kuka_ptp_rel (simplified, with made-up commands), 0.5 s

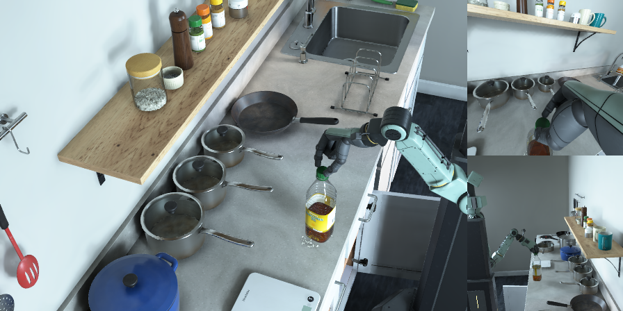R joints 72 2 140 -18 -99 58, 187 -454 290, 37 -31 -88, -65 -76 0, 13, tips 21 33 148, 21 78 150, 8 52 86, -13 48 76. Torso joints 842. Camera 1346 -136 1429, -66 -34 -67, -41 91 -6

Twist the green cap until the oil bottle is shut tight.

PTP_REL {A1 -1.96, A2 1.98, A3 1.36, A4 -4.07, A5 -4.20, A6 1.75}
GRIP(4.0)
